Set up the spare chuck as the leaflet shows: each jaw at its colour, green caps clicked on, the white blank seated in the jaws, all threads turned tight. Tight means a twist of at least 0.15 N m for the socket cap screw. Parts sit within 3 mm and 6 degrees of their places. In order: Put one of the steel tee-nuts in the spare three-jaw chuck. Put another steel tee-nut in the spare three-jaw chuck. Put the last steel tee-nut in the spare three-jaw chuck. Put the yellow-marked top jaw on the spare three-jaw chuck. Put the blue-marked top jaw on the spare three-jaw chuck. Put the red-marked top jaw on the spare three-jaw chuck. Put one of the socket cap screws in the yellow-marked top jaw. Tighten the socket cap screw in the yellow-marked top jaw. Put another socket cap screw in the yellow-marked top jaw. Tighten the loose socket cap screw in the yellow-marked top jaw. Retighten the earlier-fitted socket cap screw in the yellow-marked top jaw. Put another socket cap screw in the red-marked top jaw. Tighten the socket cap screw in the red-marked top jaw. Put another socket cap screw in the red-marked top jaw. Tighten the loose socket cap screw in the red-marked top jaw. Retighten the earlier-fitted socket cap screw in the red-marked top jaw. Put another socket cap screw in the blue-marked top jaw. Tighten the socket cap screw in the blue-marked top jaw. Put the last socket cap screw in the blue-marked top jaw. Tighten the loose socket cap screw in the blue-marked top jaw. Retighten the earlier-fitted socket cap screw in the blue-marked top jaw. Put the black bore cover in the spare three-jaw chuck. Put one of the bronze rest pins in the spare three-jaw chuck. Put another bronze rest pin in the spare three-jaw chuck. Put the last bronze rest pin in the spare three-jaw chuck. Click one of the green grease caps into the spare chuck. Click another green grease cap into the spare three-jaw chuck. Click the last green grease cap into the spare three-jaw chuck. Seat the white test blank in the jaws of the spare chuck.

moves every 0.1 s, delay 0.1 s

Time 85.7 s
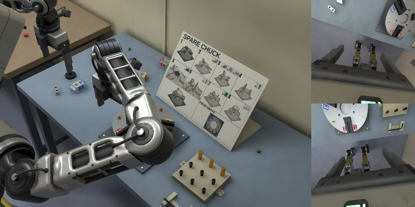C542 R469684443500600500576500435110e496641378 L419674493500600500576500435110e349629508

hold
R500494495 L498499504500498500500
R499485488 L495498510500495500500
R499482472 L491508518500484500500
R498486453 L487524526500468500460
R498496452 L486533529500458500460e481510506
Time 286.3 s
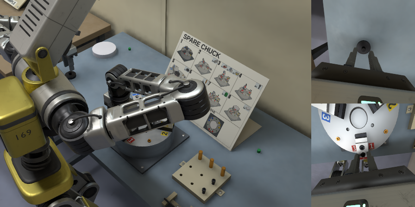C542 R470723468500600501582501443022e522650420 L400745582500600500569500428034e335674556

R500500500500441500500
R500500500500441499500
R500500500500449500478
R500500500500490500500e500499500
R500500500500535500500
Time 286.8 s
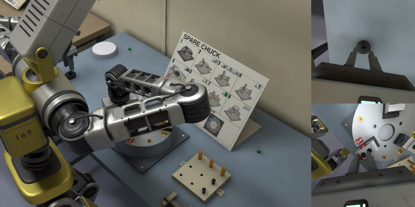C542 R470723468499600500590500545022e522653420 L400746582499600500569500428034e335675556

R500500500500555500500
R500500500500558500500e498494501
R499500500500559501500
R499500500500559501500e498493500
R499500500500559501500
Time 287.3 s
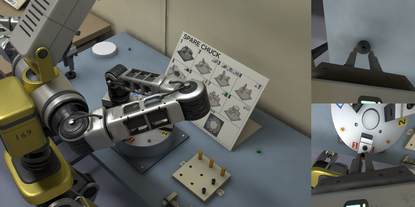C542 R470723468500600501591500458012e522651421 L400746582499600500569500428034e335675556

R500500500500559500500
R500500500500559501500e498493499
R500500500500559501500
R500500500500560500500
R500500499500559500500
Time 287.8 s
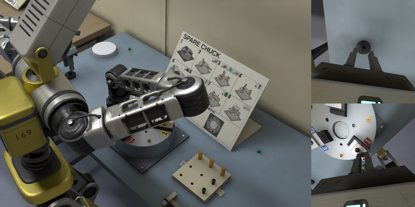C542 R470723468500600500503500400012e521647421 L400746582499600500569500428034e335675556

R500500499500559500500e497493501
R500500499500559500500
R500500499500559501500e496493501
R500500499499559501500
R499500499499559500500
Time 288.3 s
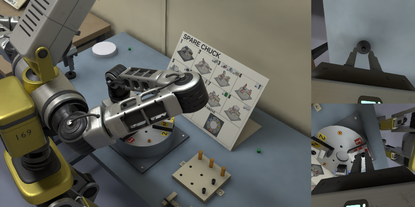C542 R470724468500600501411500454012e520644421 L401746582499600500569500428034e335674556

R499500499499559500500e496491502
R499500499500559501500
R499500499500559501500
R499500499500559501500e496491501
R499500499499559501500
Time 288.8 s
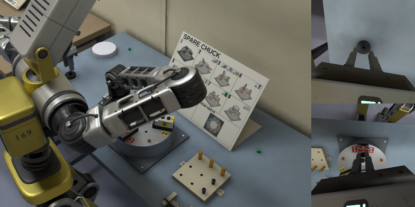C542 R470724468500600501419500559012e518640422 L401746582499600500569500428034e335675556

R499500499499559501500
R499500499500555501500e495490501
R499500499500535500500
hold
hold
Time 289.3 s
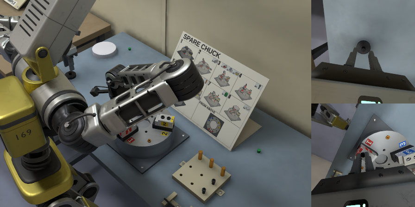C542 R470724468500600501502499600012e515635423 L401745582500600500569500428034e336674556

hold
R497499499500478500510
R496499498500456500507
R497499498500448500500
R498500497500448500500
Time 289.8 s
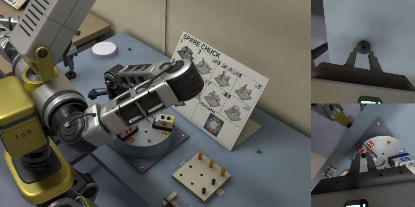C542 R469723468500600501472499596019e516637423 L400746582499600500569500428034e336674556

R500502497500448500500e504507496
R502504498500448500500
R503503499500448500500
R502501500500451500500e503506497
R502500500500470500500
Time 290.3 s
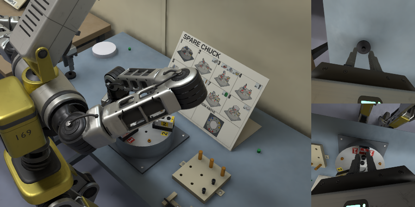C542 R470724467500600500405499530019e519642421 L400746582499600500569500428034e335675556

R500500500500493500481
R499500500500518500500
R498500500500538500500
R497500501500547500500e497493505
R497500501500548500500
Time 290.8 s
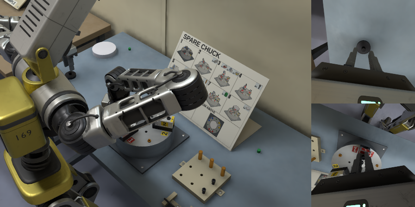C542 R470724467500600500405500532010e519642421 L401745582500600500569500428034e335675556

R498500502500548500500
R498500502500548501500e495493504
R498500502500548501500
R499500502500548500500
R499500502500548500500
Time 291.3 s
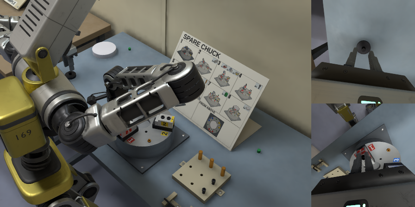C542 R469724468500600501467499594010e516638423 L400746582499600500569500428034e335675556

R500500502500545501500e495492503
R500500501500528501500
hold
hold
hold
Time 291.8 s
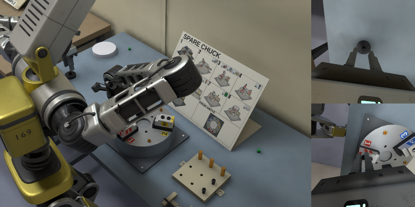C542 R469724469500600501527499596010e515635425 L400746582500600500569500428034e335674556

R500500498500476500510
R500500497500451500509
R500501496500442500500
R501501497500442500500e504508496
R502500498500442499500
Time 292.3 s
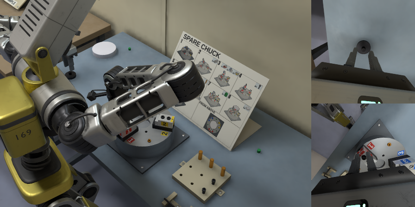C542 R469724467499600501470499595019e517638423 L401745582499600500569500428034e336674556

R502500498500442499500
R503500498500442500500
R503500499500441500500e504505494
R503500500501441500500
R502500500500450500481
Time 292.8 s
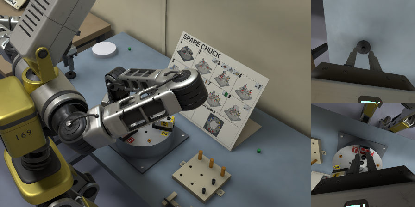C542 R470725466500600500401500517019e519642421 L401745582499600500569500428034e335675556

R501500500500491500500
R497500500500534500500e497494504
R496500500500554500500
R496500501500558501500
R497500501500559501500e495493505
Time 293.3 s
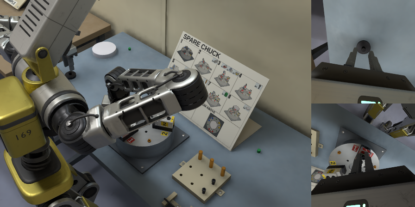C542 R470724467500600501402500522010e519642421 L400745582500600500569500428034e335674556

R497500502500558501500
R498500502499558500500e495491506
R498500503499559501500
R499500503500559500500
R500500503500554500500e494490504
